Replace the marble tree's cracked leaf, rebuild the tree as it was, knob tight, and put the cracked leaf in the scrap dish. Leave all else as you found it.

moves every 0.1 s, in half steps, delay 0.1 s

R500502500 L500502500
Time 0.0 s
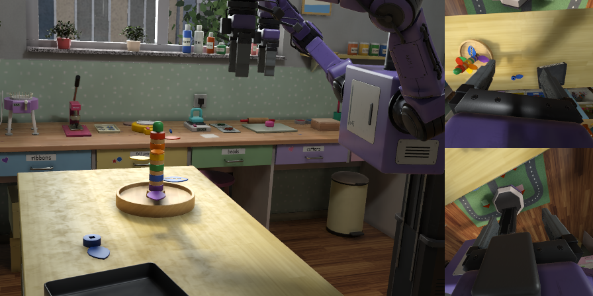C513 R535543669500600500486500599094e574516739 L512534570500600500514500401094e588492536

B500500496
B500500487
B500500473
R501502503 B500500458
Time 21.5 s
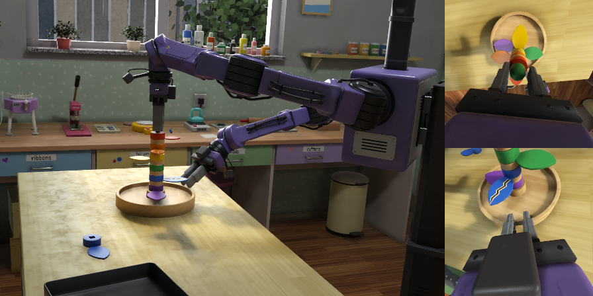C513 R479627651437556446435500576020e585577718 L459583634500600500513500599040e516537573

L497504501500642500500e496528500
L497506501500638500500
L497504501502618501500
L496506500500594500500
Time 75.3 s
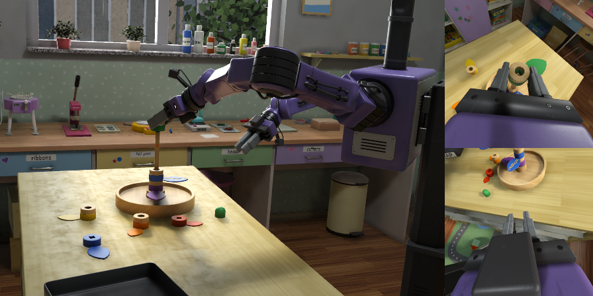C513 R520605678438557446435500576020e622561755 L457576634428557540548500588041e532529536

L522496393
L526518375
L530532367
L529546369
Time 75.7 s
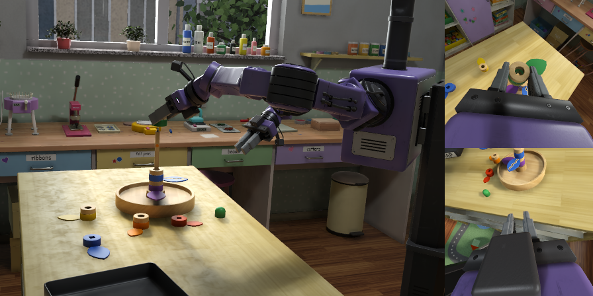C513 R520605678438557446434500576020e622561755 L461574617428557540548500588040e544545520

L529556374
L527566377
L525576381
L523586384
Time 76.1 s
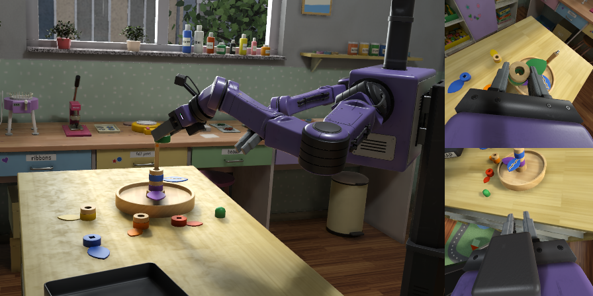C513 R520605678438557446435500576020e622561755 L465582597428557540549500587041e562572513

L523594389
L522600393
L521604399
L521606403e584506497
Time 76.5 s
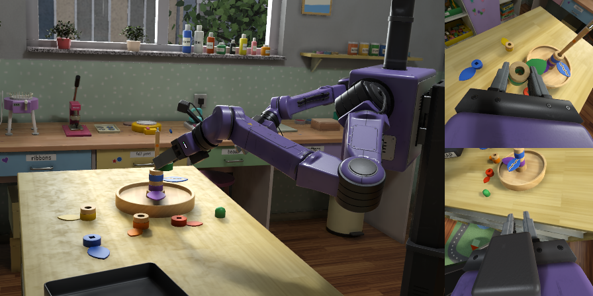C513 R520605678438557446435500576020e622561755 L469597579428557540549500587041e580583514

L519608407e564458478
L515608425e527400460
L511606445e490378457
L507608468e461396470
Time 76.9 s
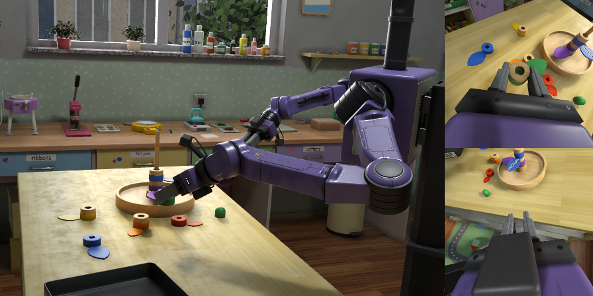C513 R520605678438557446434500576020e622561755 L472614564428557540548500588041e587572509

L504610487e453440486
L502598496e457476497
L502574501e468498502
L503546499e483504503
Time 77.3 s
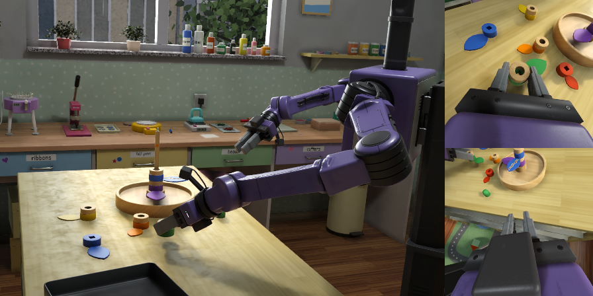C513 R520605678438558447435500576020e622561755 L472631562428557540548500588041e580565507

L502522501e493502501
hold
hold
hold
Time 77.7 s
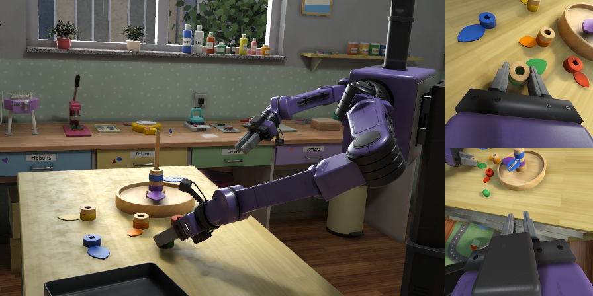C513 R520605678438557447435500576020e622561755 L472635561428557540548500588040e579565507

hold
L502504501500500500519
hold
hold
hold
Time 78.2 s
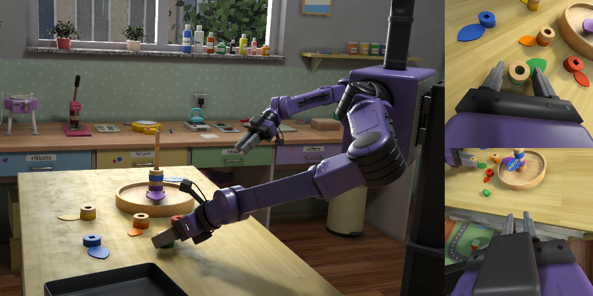C513 R520605678438557447435500576020e622561755 L473635562428557539548500588059e579566507

L500494500
L498478499e498472495
L498456513e498468495
L495438533e498470495
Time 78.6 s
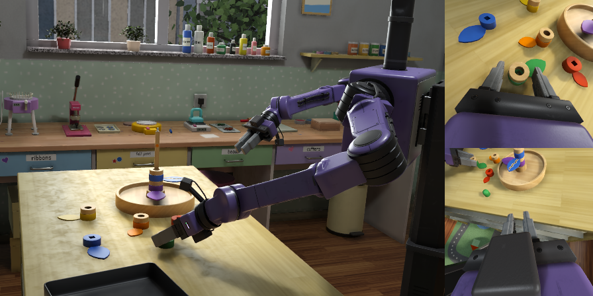C513 R520605678438557447435500576020e622561755 L472632562428557539548500588059e579563507

L493436568
L490448602
L488462628
L486470642500500500500e430550524
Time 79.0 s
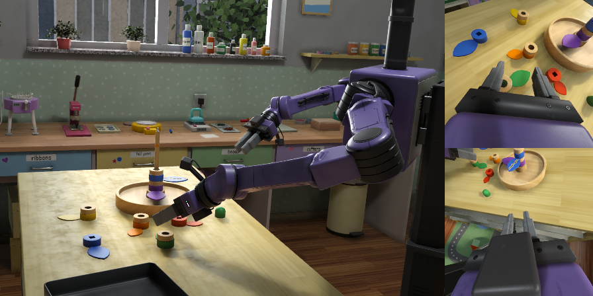C513 R520605678438557447435500576020e622561755 L471623575428557540548500588059e576566508

L486472647e405526529
L486472647e379486534
L488474637e358426539
L489478608500498500500e349360553
